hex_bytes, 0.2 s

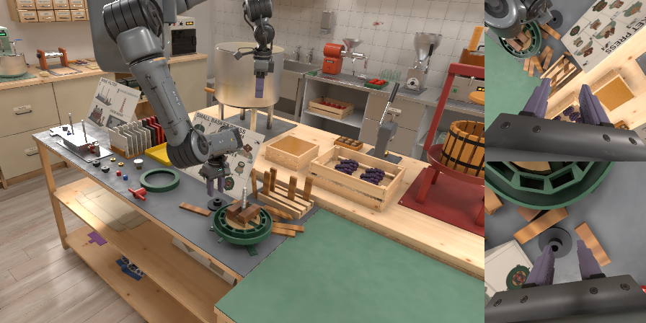R -67 720 1117, -1 100 0, -77 0 -64, 39. L 82 344 1224, 1 100 0, 7 0 100, 49. Base. Camera 817, 3 46 89, 100 -5 0

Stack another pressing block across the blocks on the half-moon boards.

8BB6F47EB8027EABE095F99E7FCA3480C8168B37BD800800800
